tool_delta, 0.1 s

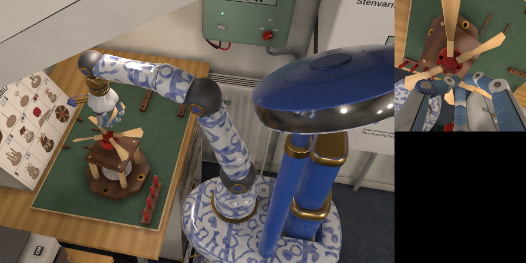R -279 990 867, 2 100 5, 30 -5 95, 8, tips 0 -8 146, 12 7 146, -11 7 146. Base. Camera 2062, 0 77 64, 100 0 0

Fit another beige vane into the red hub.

R502495510500500508492t500504498i487496493m513496493 B500500500
